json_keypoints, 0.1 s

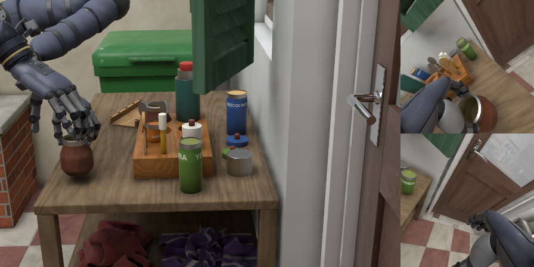R 501 -200 972, 0 0 -100, 100 -1 0, 87, tips 16 -4 124, 21 97 125, 4 98 125, -12 98 121, -28 98 106. L 379 75 836, 0 0 -100, -95 -30 0, 50, tips 15 -10 125, 24 -75 125, 7 -76 125, -10 -40 62, -21 -39 56. Base. Camera 1026 -1064 1321, -26 90 -35, 96 28 -1
{"right": {"points": [501.0, -200.9, 1092.4, 447.6, -200.0, 972.4, 554.2, -200.6, 972.4], "thumb": [15.5, -4.3, 124.5], "index": [21.1, 96.9, 125.5], "middle": [3.6, 97.6, 125.3], "ring": [-12.1, 98.1, 121.3], "little": [-27.8, 97.9, 105.7]}, "left": {"points": [378.8, 74.6, 956.2, 345.2, 64.0, 836.2, 412.1, 85.1, 836.1], "thumb": [14.8, -10.1, 124.5], "index": [24.1, -75.1, 125.3], "middle": [6.6, -75.5, 124.8], "ring": [-10.0, -39.9, 62.0], "little": [-20.7, -39.3, 55.8]}, "base": [0.0, 0.0, 0.000]}

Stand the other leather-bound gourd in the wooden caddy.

{"right": {"points": [500.3, -200.8, 1092.5, 447.1, -199.9, 972.4, 553.7, -200.3, 972.5], "thumb": [15.3, -4.6, 124.6], "middle": [3.7, 98.6, 125.3], "ring": [-12.1, 98.2, 121.3], "little": [-27.8, 98.5, 105.3]}, "left": {"points": [387.5, 91.9, 995.0, 360.9, 83.6, 875.1, 413.9, 100.2, 875.0], "thumb": [16.1, -32.1, 121.8], "index": [22.8, -61.5, 122.6], "middle": [6.4, -63.9, 122.0], "ring": [-10.0, -39.9, 59.0], "little": [-20.0, -39.9, 54.5]}}
